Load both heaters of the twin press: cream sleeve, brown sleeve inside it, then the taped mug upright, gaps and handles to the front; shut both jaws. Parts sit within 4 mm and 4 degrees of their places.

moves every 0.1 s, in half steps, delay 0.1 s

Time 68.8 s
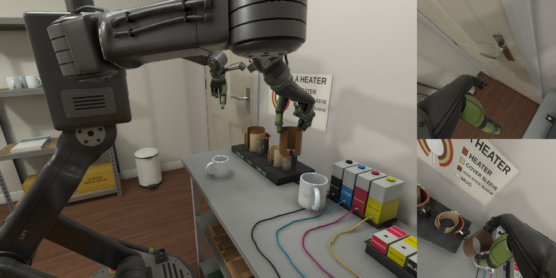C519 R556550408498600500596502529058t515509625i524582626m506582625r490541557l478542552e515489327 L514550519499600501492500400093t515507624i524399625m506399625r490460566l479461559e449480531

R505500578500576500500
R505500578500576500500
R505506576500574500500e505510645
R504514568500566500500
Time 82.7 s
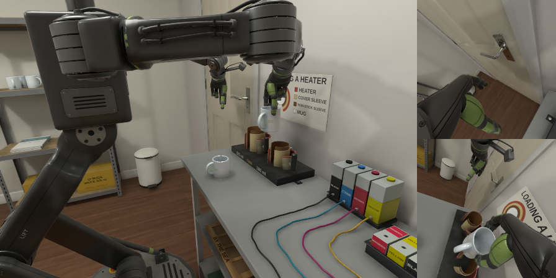C519 R551544451499600500508500600060t515509624i524584625m506584625r490543556l478542551e522491355 L514550519499600500492500400093t515507624i524399625m506399625r490460566l479461559e449480531

R478500599500532498500e493476588
R481504587502530498500e489482582
R484508573502526500500
R489512547500518500500
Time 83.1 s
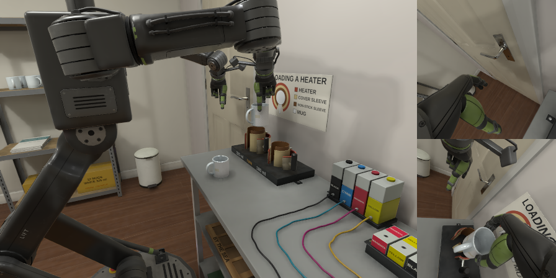C519 R547546472500600500531500595060t515509624i524584625m506584625r490543556l478542551e521486373 L514550519499600500492500400093t515507624i524399625m506399625r490460566l479461559e449480531

R493512524
R498506508500504498500
R498500500
hold
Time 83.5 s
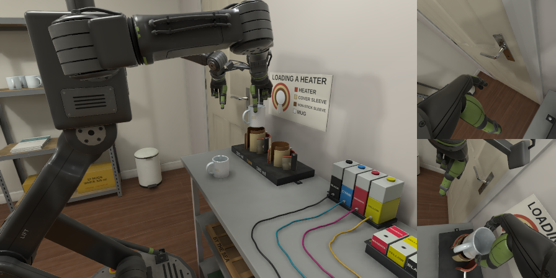C519 R546548478501600500537500593060t515509624i524584625m506583625r490543556l478542551e520486381 L514550519499600500492500400093t515507624i524399625m506399625r490460566l479461559e449480531

hold
hold
hold
R498496496
R498496494
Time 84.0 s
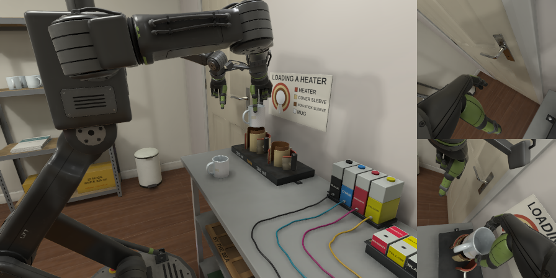C519 R546548478501600500537500593060t515509624i524584625m506583625r490543556l478542551e520486382 L514550519499600500492500400093t515507624i524399625m506399625r490460566l479461559e449480531

Rt500520498i500489500
hold
hold
R498502498502498502500
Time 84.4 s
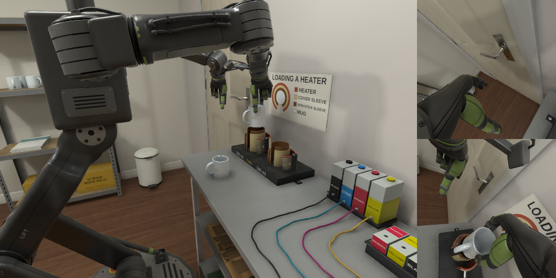C519 R546548477501600500537500593060t515509624i524584626m506584625r490543556l478542551e520486381 L514550519499600500492500400093t515507624i524399625m506399625r490460566l479461559e449480531

R498506498502498504500
R498510498502500504500
R498510498
R498510498
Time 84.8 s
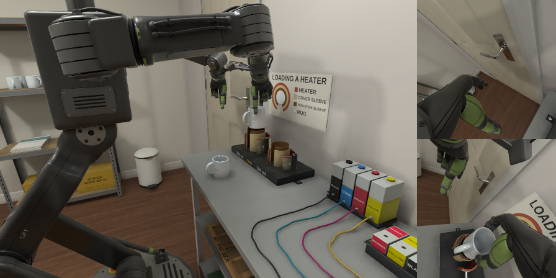C519 R546550477499600501536500593060t515509624i524584626m506584625r490543556l478542551e520488381 L514550519499600500492500400093t515507624i524399625m506399625r490460566l479461559e449480531

R498512498
R498512498
R498508498
R498502496
